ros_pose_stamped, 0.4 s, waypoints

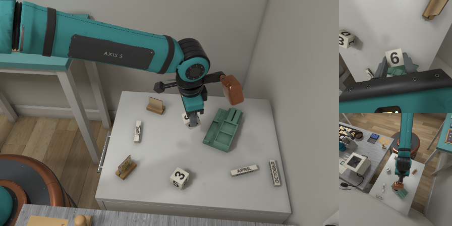R 785 3 797, 8 -1 -100, 6 100 -1, 39. Camera 587 -503 1475, 16 61 -77, 97 -25 0
pose: {position: {x: 0.7852, y: 0.0032, z: 0.7975}, orientation: {x: 0.029, y: 0.999, z: -0.006, w: 0.040}}
gripper: {position: 0.0391}

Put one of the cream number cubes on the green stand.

pose: {position: {x: 0.8239, y: -0.0230, z: 0.7967}, orientation: {x: 0.175, y: 0.941, z: -0.058, w: 0.284}}
gripper: {position: 0.0290}
